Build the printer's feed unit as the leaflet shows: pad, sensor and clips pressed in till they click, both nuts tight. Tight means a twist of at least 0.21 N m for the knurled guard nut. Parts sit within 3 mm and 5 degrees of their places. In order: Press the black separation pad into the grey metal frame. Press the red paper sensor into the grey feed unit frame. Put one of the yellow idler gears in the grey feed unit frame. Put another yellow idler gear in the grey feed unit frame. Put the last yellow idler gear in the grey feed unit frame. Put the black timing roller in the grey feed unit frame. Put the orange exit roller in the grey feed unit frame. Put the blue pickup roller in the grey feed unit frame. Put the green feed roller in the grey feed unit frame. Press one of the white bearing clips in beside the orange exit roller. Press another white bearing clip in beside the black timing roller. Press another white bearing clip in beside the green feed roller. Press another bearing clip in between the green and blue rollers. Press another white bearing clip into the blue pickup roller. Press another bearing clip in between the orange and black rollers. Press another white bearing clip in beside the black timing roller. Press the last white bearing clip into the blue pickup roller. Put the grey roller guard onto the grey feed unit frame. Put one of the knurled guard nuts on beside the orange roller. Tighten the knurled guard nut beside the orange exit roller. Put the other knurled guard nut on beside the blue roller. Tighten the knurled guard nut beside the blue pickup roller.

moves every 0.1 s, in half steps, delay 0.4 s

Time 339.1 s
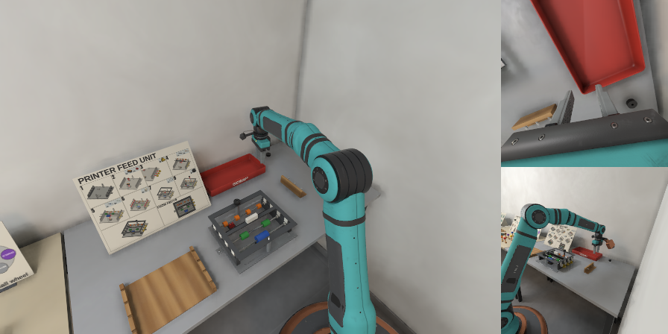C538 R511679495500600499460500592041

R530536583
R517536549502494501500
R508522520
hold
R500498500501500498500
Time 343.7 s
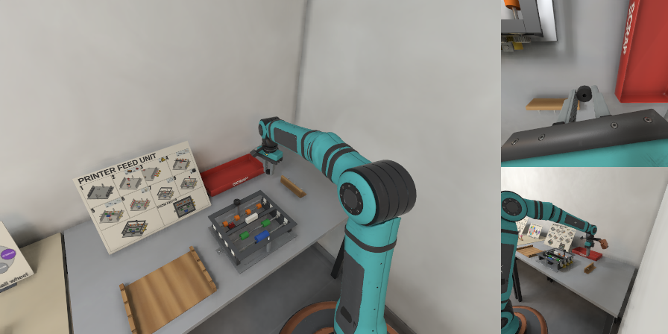C538 R519678466500600501426500567026

R494486415500410500500
R496488419499410502500
R497488422499412502500
R496488426499412502500
R495490428500412500500
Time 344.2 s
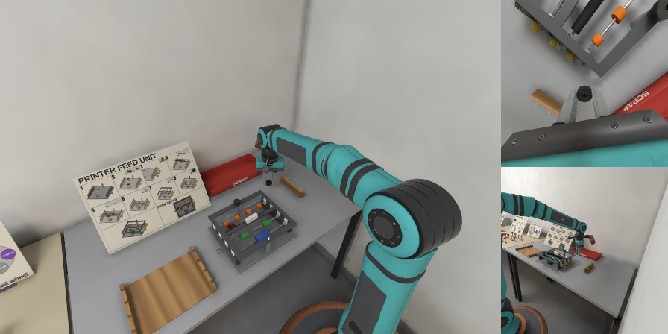C538 R517675441501600500400501494026

R494488429500412500500
R496490430499412502500
R496490433497410500500
R498492434497410500500
R498494437498412499500
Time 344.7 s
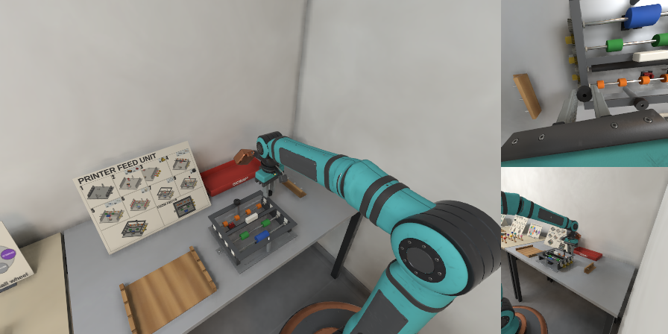C538 R516673423500600500430501429026

R498494437500412500500
R497494442499412502500
R497494442497410500500
R498494444498412499500
R498496444500412500500
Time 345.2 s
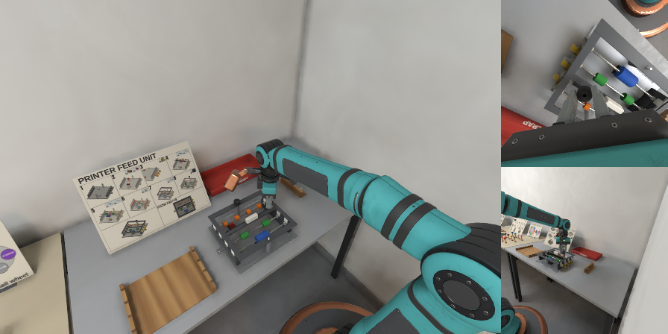C538 R515671408501600500496500400026

R497496446500412500500
R498496447497410500500
R497498449498410499500
R499500450498412499500
R496500453500412500500
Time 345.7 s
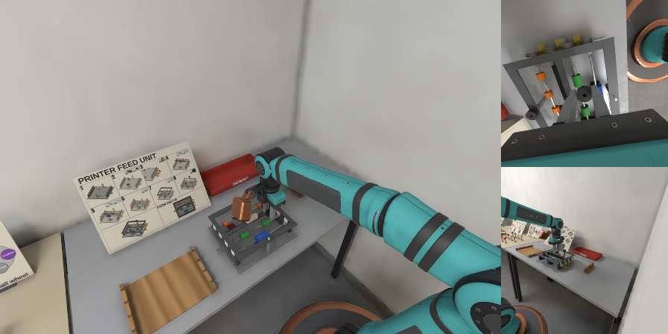C538 R514670395500600501563500423026

R499502457500412500500
R498504462498420499500
R499504467498428499500
R500504473500440500500
R501506478500450500500
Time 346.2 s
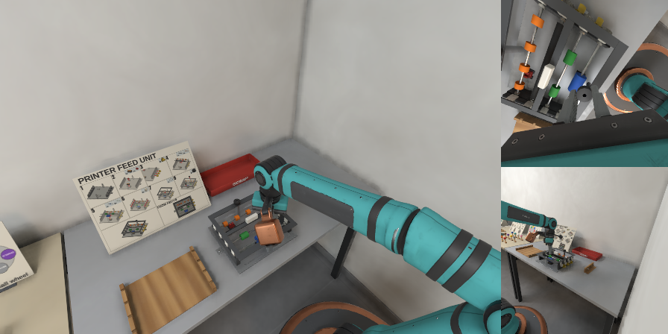C538 R513670384500600501599500485026

R502514484500464500500
R501520488500474500500
R500514493500486500500
hold
R501500498
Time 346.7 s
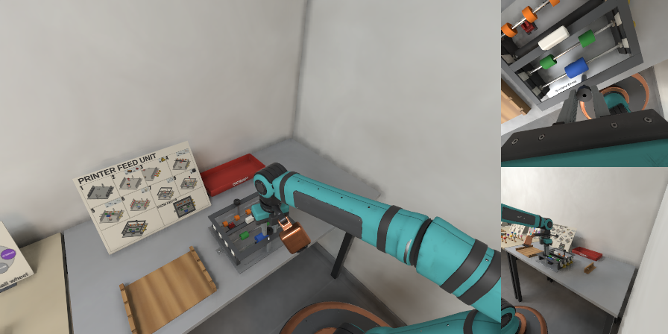C538 R513672377500600500593500536026

hold
hold
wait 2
R503498500
R502500501
hold
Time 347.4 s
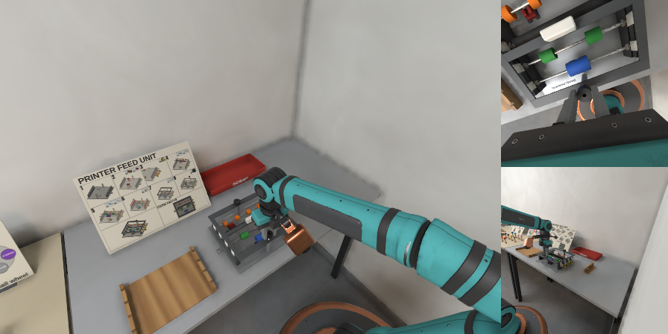C538 R513675376500600500590500544026

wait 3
R501502498
R501508498
R501512498
R503512500
R503510500
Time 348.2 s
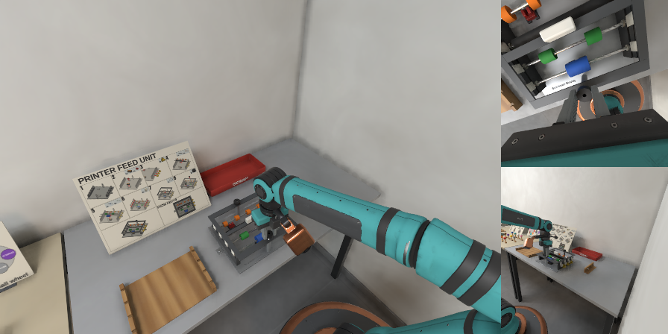C538 R513675376500600500590500544026

R501506498
R501504498
hold
hold
R501500498500546500500
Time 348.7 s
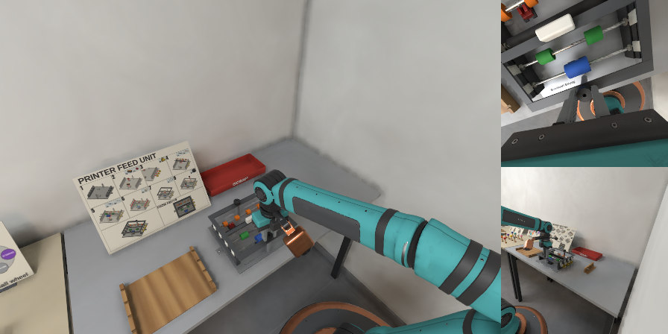C538 R513678376500600500590500544026

R501502498500592500500
R501502498500622500500
R501502498500626500500
R501502498500628500500
R501502498500628500500
R501502498500628500500
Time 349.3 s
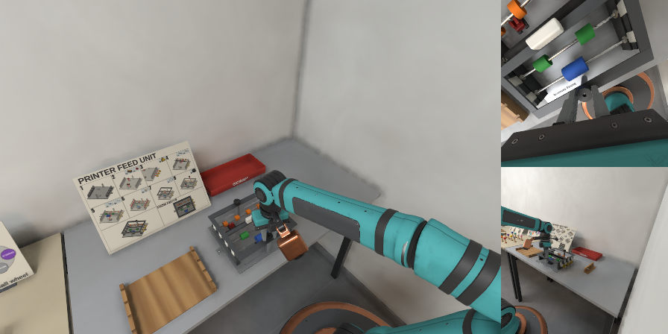C538 R513678376500600500598500520026

R501502498500628500500
R501502498502628501500
R501502498502628501500
R501502498502628501500
R501502498502630501500
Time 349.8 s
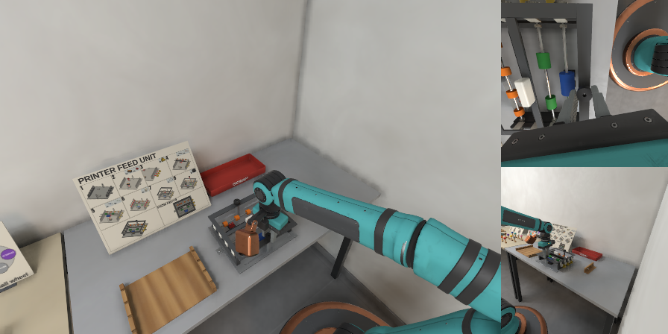C538 R513678376501600500567499426026

R501502498502630501500
R501502498502628501500
R501502498502628501500
R501502498500628500500
R501502498500628500500
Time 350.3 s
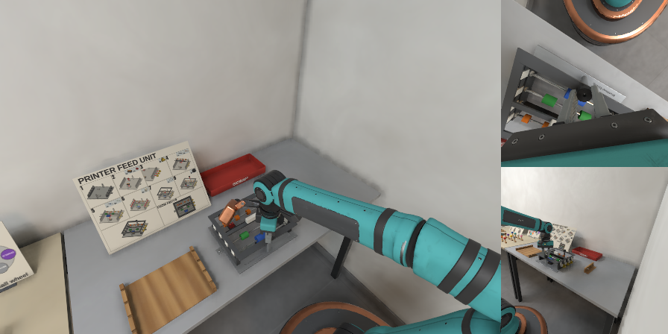C538 R513678376500600499481500402026

R501502498500628500500
R501502498501628498500
R501502498501628498500
R501502498500628500500
R501502498500630500500
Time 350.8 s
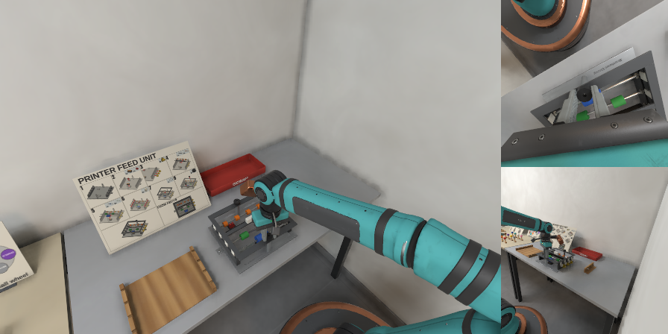C538 R513678376500600499406499467026

R501502498500630500500
R501502498500628500500
R501502498500628500500
R501502498500628500500
R501502498500628500500
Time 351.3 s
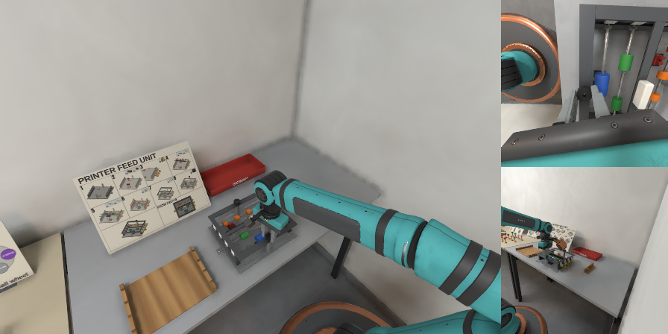C538 R513678376499600500431500572026

R501502498500620500500
R501502498498582499500
R501502498498540499500
hold
hold
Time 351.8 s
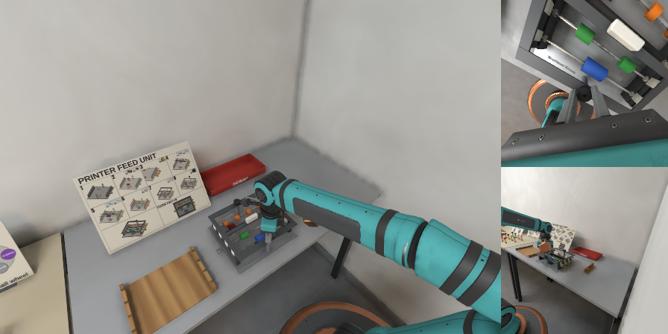C538 R513678376500600501527499596026

hold
R501498498
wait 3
R501500498500456500510
R501502498500412500500
R501502498500382500500
